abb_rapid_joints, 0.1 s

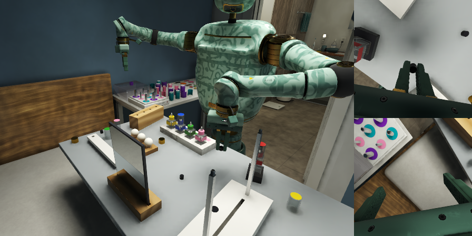R joints 106 88 -84 111 142 -129 95, 377 -465 1056, -1 0 -100, 42 91 0, 110. L joints 86 59 -92 119 108 -99 -55, 421 261 900, 2 0 -100, 57 -82 1, 13. Torso joints 312. Base. Camera 946 617 1275, -61 -68 -41, -75 66 2
T_ROB_R: MoveAbsJ [105.9,88.0,-84.4,111.2,141.9,-128.9,95.1], vmax, fine, tool0;
T_ROB_R: g_MoveTo 110.0;
T_ROB_L: MoveAbsJ [86.3,59.0,-92.0,118.6,108.0,-98.5,-54.7], vmax, fine, tool0;
T_ROB_L: g_MoveTo 12.7;
Set_torso [312.4];
Set_base [0.0,0.0,0.0];

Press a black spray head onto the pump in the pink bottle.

T_ROB_R: MoveAbsJ [105.9,88.0,-84.4,111.2,142.0,-129.0,95.1], vmax, fine, tool0;
T_ROB_L: MoveAbsJ [89.5,57.3,-94.2,120.3,110.0,-98.9,-33.1], vmax, fine, tool0;
T_ROB_L: g_MoveTo 0.0;
